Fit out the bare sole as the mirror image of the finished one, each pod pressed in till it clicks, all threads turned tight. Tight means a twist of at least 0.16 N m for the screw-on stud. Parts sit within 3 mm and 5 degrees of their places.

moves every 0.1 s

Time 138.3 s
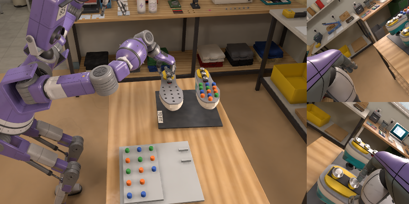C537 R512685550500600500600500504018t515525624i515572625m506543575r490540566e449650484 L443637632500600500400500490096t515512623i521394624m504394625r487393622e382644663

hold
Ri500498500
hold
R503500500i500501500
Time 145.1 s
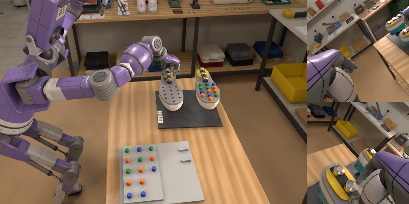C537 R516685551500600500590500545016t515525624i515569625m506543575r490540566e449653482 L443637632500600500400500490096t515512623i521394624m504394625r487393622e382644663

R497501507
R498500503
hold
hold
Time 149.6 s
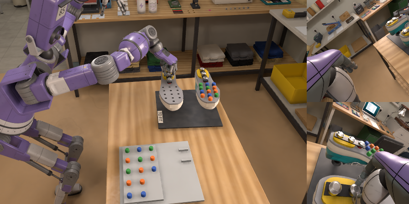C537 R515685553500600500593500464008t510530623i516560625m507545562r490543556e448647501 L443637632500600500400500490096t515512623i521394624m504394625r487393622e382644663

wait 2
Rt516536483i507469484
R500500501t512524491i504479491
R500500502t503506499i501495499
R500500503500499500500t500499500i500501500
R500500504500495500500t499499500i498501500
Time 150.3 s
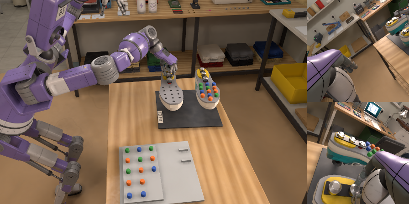C537 R515685553500600500594500465010t510528624i516562625m507545562r490543556e448647501 L443637631500600500400500490096t515512623i521394624m504394625r487393622e382644662

R499500502500489500500t500499499i499501499
R499500501501481500500t501498500i500501500
R500500500501475500500t502494500i500506500m500500502r500499502
R500500499500473500500t503490501i500512500m500497504r500499505
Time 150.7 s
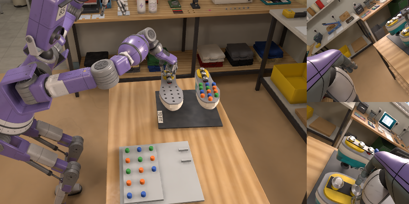C537 R515685554500600500600500490015t511525623i515566625m507545563r490542556e449649493 L443637631500600500400500490096t515512623i521394624m504394625r487393622e382644663

R500500500500472500500t503492501m500499506r500497506
R500500500500472500500t503496501i500505500m500500506r500498506
R500500499500476500500t502499500m500500506r500499505
R500500499501487500500m500500505
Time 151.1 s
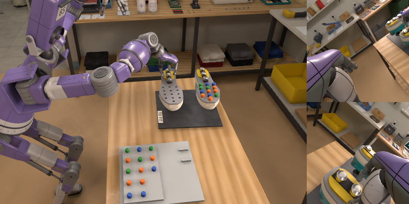C537 R515685554500600500595500530027t514518624i515576625m507544570r490540564e449652485 L443637631500600500400500490096t515512623i521394624m504394625r487393622e382644663

R500501500501496500500r500501502
Rm500500502
Rr500500501
R500500500500499500500t500504500i500496500
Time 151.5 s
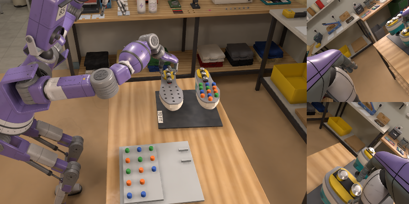C537 R515685554500600501594500534026t515518624i515575625m507543574r490540566e449653485 L443637632500600500400500490096t515512623i521394624m504394625r487393622e382644663

R500500499499493500500i500495500
R501500499499487500500t500504500i500495500
R501500500500486500500t500504500i500495500
R500499500500487500500i500495500
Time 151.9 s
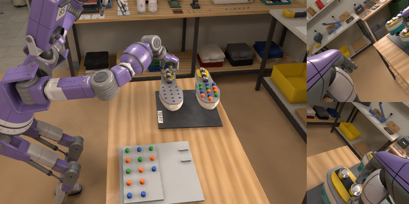C537 R515685554500600500586500550018t515523624i515569625m507543574r490540566e449654484 L443637631500600500400500490096t515512623i521394624m504394625r487393622e382644663

Rt500504500i500495500
Rt500504500i500495500
Rt500504500i500495500
Rt500504500i500494500
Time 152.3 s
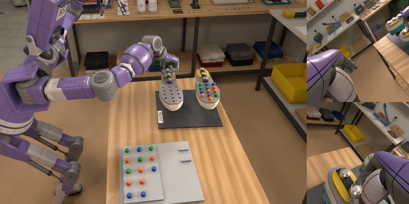C537 R515685553500600500584500554011t515528624i515564626m507543574r490540566e449655483 L443637632500600500400500490096t515512623i521394624m504394625r487393622e382644663

Rt500504500i500500499
Rt501508498i502489497
Rt502522493i504476491m500500497r500500497
Rt504533485i507465483
Rt504535484i508464481m500500497r500500497
Rt503535484i507464481m500500497r500500497
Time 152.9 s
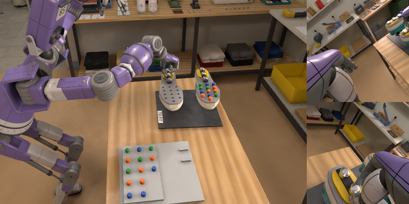C537 R515685553500600500585500553007t516531624i515562625m507544571r490540563e449655483 L443637631500600500400500490096t515512623i521394624m504394625r487393622e382644663

Rm500500497r500500497
Rm500500497r500500497
R500500501500501500500m500500497r500500497
R500500501500507500500
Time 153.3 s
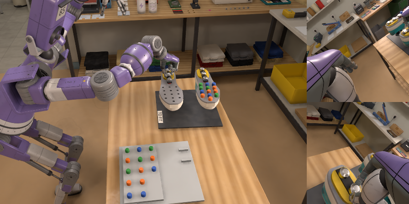C537 R515685553500600500586500551008t516530624i516562625m507544567r490540559e449655483 L443637631500600500400500490096t515512623i521394624m504394625r487393622e382644663

R499500501500512500500m500500497r500501498e500493503
R500500500500514500500
R500500500500514500500m500500497r500501499
R500500500500514500500m500501498r500501499
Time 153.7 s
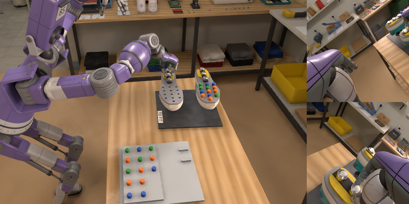C537 R515685554500600500595500532007t512531624i516562625m507544564r490541557e449652485 L443637632500600500400500490096t515512623i521394624m504394625r487393622e382644663

R500500500500514501500t506526489i504471487r500501498
R500500500500515501500t507518494i503479492m500501498
R500500500500514500500t508515496i501482494r499501499
R500500500500514500500t509517495m500501499
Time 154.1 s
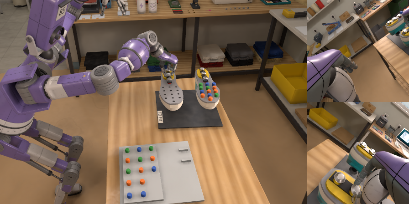C537 R515685554500600500599500511008t510530624i517561625m507545562r490543555e449651488 L443637632500600500400500490096t515512623i521394624m504394625r487393622e382644663

R499500500499515500500t510521493i502478491m500500501
R499500499499515500500t511525491i504475490
R499500499500514500500t512529489i504471487e499494510
R499500500500510500500t513532486i504468484
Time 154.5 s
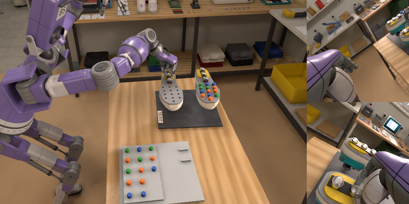C537 R515685554500600500600500490008t509530623i517561625m507545563r489543555e449649493 L443637632500600500400500490096t515512623i521394624m504394625r487393622e382644663

R499500499500507500500t514535484i506466482
R499500499500505500500t515536484i506465482
R499500500499505501500
R499500499499505501500t516535483
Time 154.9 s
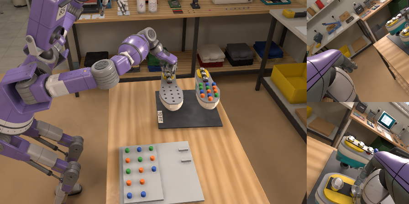C537 R515685554500600500599500483007t509531623i517561625m507545563r489543555e449649495 L443637632500600500400500490096t515512623i521394624m504394625r487393622e382644663

R499500499500505500500
R499500499500506500500
R500500500500499500500t517536483i506466482
hold
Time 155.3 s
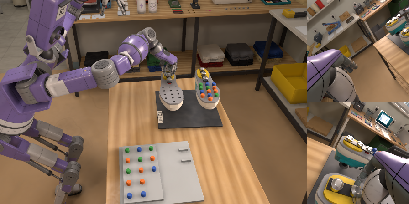C537 R515685554501600500598499482007t509530623i517561625m507545563r489543555e449649496 L443637632500600500400500490096t515512623i521394624m504394625r487393622e382644663

Rt519536483
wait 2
Rt516530488i504472487
Rt507512497i501489496
Rt500499500i499500500
Rt500499500i499501500
Rt501498500i500502500
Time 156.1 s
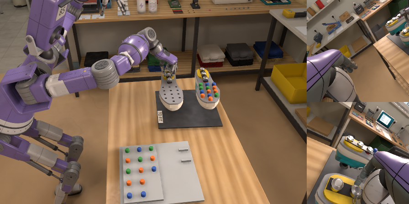C537 R515685554500600500598500482011t508528624i516563626m507545563r489543555e449649496 L443637632500600500400500490096t515512623i521394624m504394625r487393622e382644663

R499500499t501498500i500502500
Rt502496500i500504500m500500501r500500501
Rt503492500i499511499m500499505r500499505
Rt504491500i499512499m500499506r500499506
